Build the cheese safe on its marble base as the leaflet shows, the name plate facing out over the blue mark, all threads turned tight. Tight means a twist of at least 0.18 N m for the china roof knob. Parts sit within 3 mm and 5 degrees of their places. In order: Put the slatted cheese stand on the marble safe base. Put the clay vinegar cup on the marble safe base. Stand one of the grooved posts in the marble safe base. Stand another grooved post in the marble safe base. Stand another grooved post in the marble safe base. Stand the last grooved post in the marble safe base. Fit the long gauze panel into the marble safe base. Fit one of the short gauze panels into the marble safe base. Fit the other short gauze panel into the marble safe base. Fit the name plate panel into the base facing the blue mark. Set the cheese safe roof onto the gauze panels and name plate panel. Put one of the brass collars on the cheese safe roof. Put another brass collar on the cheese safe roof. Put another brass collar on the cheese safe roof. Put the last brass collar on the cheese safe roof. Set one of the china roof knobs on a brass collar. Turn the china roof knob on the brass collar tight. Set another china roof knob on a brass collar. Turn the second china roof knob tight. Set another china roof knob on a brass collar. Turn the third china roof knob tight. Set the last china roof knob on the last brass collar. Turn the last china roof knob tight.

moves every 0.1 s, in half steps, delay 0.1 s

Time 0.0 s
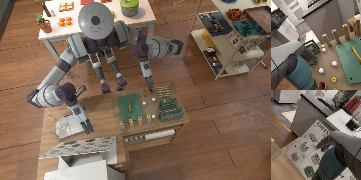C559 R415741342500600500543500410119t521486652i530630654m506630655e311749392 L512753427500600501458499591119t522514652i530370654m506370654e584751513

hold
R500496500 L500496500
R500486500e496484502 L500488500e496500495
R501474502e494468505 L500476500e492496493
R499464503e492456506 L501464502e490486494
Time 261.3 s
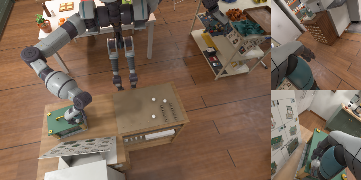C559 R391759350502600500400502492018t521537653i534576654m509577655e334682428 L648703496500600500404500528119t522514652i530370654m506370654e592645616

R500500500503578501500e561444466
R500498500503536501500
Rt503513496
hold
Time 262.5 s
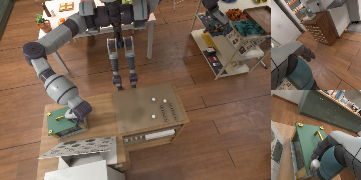C559 R391759350501600501404500529022t521535653i534577655m509578655e346667422 L648703496500600500404500528119t522514652i530370654m506370654e592645617

R499498503499394498500t500494500i500507500m500508499
R499500503499394498500t500497500m500505499e423490557
R499500503499394498500m500501500
R501498502499394498500t500501500e414496575
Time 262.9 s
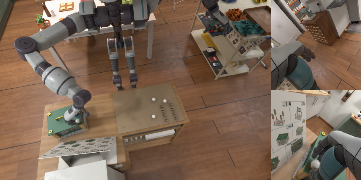C559 R391759350500600502410501456034t521530653i534584655m509586654e333663431 L647703496500600500404500528119t522514652i530370654m506370654e592645617

R500498500498394496500
R500498500498398496500e424508577
R496502502498404496500
R498498501498412496500e452506557
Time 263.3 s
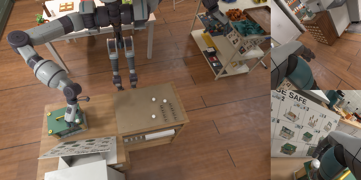C559 R391759350498600502466502406033t521531653i534585655m509585655e317664446 L648703496500600500404500528119t522514652i530370654m506370654e592645617

R498500501498424496500
R500498500498434496500
R500502500500440496500e484500521
R498498496500444496500
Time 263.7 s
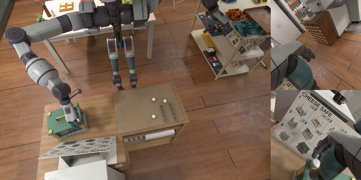C559 R391759351498600501523501403033t521531653i534585655m509585655e310665454 L647703496500600500404500528119t522514652i530370654m506370654e592645617

R498498496500448496500
R499498498501450497500e493532503
R499500498499450498500e492550502
R497502499501448497500e495562498
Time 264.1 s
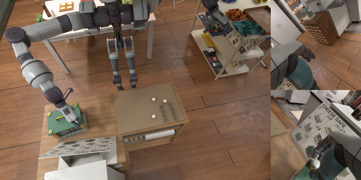C559 R391758350498600500559501419033t521531653i534585655m509585655e308667456 L648703496500600500404500528119t522514652i530370654m506370654e592645617

R497500499501444497500e502564490
R498500501502440499500
R500502500502438499500
R502500499502430499500
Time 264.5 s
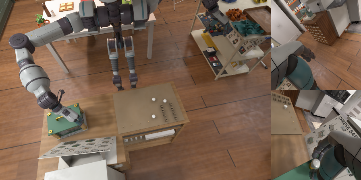C559 R390759351499600499587501450033t521531653i534585655m509585655e308678454 L647703496500600500404500528119t522514652i530370654m506370654e592645616

R500502500502420499500
R500502500503410501500e559520434
R501500497503402501500
R505498496503396501500e588508415
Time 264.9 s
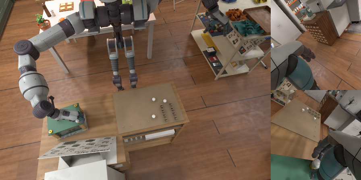C559 R390759351500600498600501505033t521531653i534585655m509585655e316684445 L647703496500600500404500528119t522514652i530370654m506370654e592645616

R504502498504394503500
R504498498504422503500
R504498498504464503500
hold
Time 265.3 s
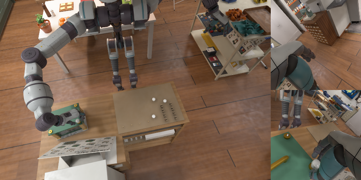C559 R391759350502600498573500568033t521531653i534585655m509585655e332686430 L648703495500600500404500528119t522514652i530370654m506370654e592645616

hold
R498500501501500502500
R500500500
Rt500503500i500498500m500497500
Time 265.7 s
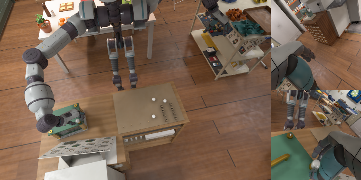C559 R390759350501600499570500571033t521531653i534585655m509585655e334686429 L647703496500600500404500528119t522514652i530370654m506370654e592645617

Rt500506500i500495500m500494500
R499500498500502500500
R499500498500504500500t500505500i500495500m500494500e500492500
R500500500500504500500t500505500i500495500m500494500
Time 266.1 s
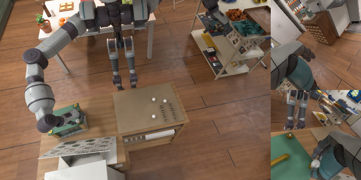C559 R391759350500600499571500571024t521535654i534581655m509580655e334686429 L648703496500600500404500528119t522514652i530370654m506370654e592645617

R500500500500506500500t500500499i500495500m500499500
R500500500500512500500t500500499i500495500
R500500500500526500500t500505499i499499500m499496499
R498500501500544500500t501511498i499498499m499493498
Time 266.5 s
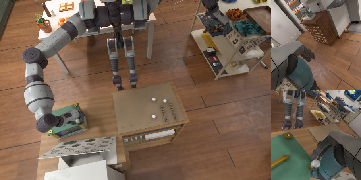C559 R391759350500600499574500567021t521535653i534576655m510579655e333685429 L648703496500600500404500528119t522514652i530370654m506370654e592645617

R498502501499570498500t501512498i499497499e438496552
R498502501499592498500t501512497i499496498m500494497
R498500501499602498500t501513497i499495498m500493497e421486576
R498500501499600498500t501513497i499494498
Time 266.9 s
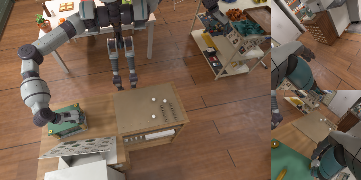C559 R390759350499600500597501525018t521538653i534577655m509577655e322684439 L647703496500600500404500528119t522514652i530370654m506370654e592645617

R501500502496588497500t501515496i499493498m500492497
R501500502496578497500m499491497e454478556
R500500500496570497500
R500500500497562499500
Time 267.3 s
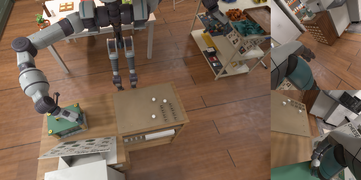C559 R390758350499600501592501460018t521538653i534576654m509577655e310680452 L647703496500600500404500528119t522514652i530370654m506370654e592645617

R500500500497558499500
R500500500497556499500e490478516
R500502500500556500500
R500502500500556500500
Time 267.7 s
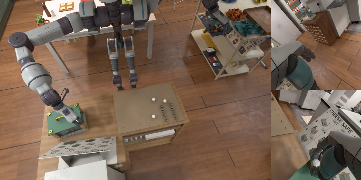C559 R391758350499600500566501424018t521538653i534576654m508577655e307676457 L648703496500600500404500528119t522514652i530370654m506370654e592645617

R500502500500558500500
R500500500498560501500
R500500500498564501500
R500500500500570500500
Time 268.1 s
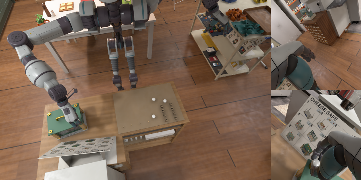C559 R391758350500600501529501404018t521538653i534576654m508577655e307674457 L648703496500600500404500528119t522514652i530370654m506370654e592645617

R502500499500578500500
R502502499501588502500e543496446
R500502500501598502500
R500502500502602504500e568496425
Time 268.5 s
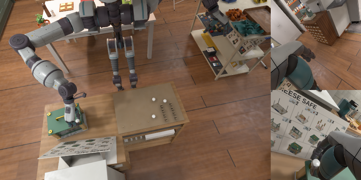C559 R391759350501600501472501404018t521538653i534577654m508577655e312675450 L647703496500600500404500528119t522514652i530370654m506370654e592645616

R500502500502602504500
R500502500502602504500e582504422
R500502500504604503500
R499500498504604503500e579516438
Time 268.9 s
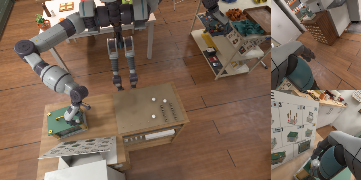C559 R391759350502600500414501449018t522538653i534576654m508576655e326676435 L648703496500600500404500528119t522514652i530370654m506370654e592645616

R500502500505602502500e582496440
R500502500505602502500e583460447
R500500500504590503500e577446456
R500500500503554501500
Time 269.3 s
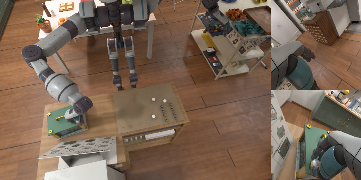C559 R391759350502600500402502521018t521538653i534576654m508576655e342674423 L648703496500600500404500528119t522514652i530370654m506370654e592645616

Re518486491
hold
Rt500515496m500492497
Rt500509498i499497499m500495498
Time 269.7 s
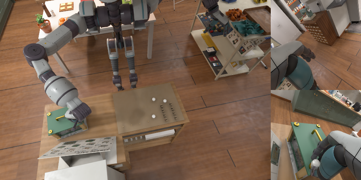C559 R391759350501600500410501544018t521538653i534576654m508576655e347670421 L648703496500600500404500528119t522514652i530370654m506370654e592645617

Rt500502500i500499500m500499500
R500500500500496500500t500499500i500501500m500501500
R500500500500486500500
R500500500500470500500t500499500i500501500m500501500
R501500502500438500500i500501500m500501500
